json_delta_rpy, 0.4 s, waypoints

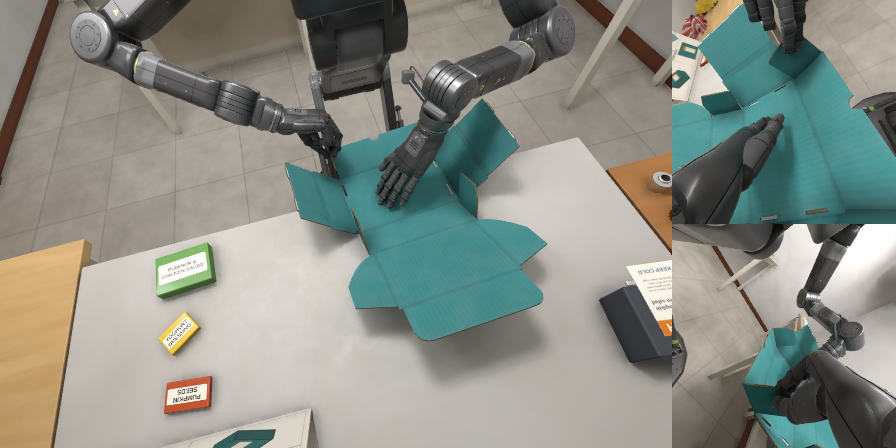R 281 -133 876, 35 30 -89, -17 95 25, 0, tips 18 39 125, 24 52 126, 7 52 125, -10 42 56, -22 42 51. L 347 51 822, -9 29 -95, -35 88 31, 30, tips 55 -104 74, 26 -143 97, 4 -154 101, -18 -145 98, -40 -123 86. Base. Camera 797 -138 1467, -49 -2 -87, 18 98 -12

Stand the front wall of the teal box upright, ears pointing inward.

{"right": {"position": {"x": 38.1, "y": 6.1, "z": 1.0}, "rotation": {"roll": -1.2, "pitch": 14.8, "yaw": -2.4}, "thumb": {"thumb_x": -1.1, "thumb_y": 16.7, "thumb_z": -6.8}, "index": {"index_x": -2.9, "index_y": -10.7, "index_z": -3.9}, "middle": {"middle_x": -0.7, "middle_y": -4.3, "middle_z": -2.9}, "ring": {"ring_x": -0.5, "ring_y": -0.5, "ring_z": 0.6}, "little": {"little_x": 0.4, "little_y": 0.0, "little_z": -0.2}}, "left": {"position": {"x": -4.3, "y": 8.3, "z": -14.3}, "rotation": {"roll": 5.1, "pitch": 3.2, "yaw": 0.7}, "grip": 0.16, "thumb": {"thumb_x": 0.1, "thumb_y": 0.1, "thumb_z": 0.0}, "index": {"index_x": -0.1, "index_y": 0.1, "index_z": 0.1}, "middle": {"middle_x": 1.2, "middle_y": 26.1, "middle_z": 21.9}, "ring": {"ring_x": -0.1, "ring_y": 0.0, "ring_z": 0.1}, "little": {"little_x": -0.3, "little_y": -0.9, "little_z": -0.7}}, "base": {"forward": 0.1, "left": -0.1, "turn_left": 0.0}}
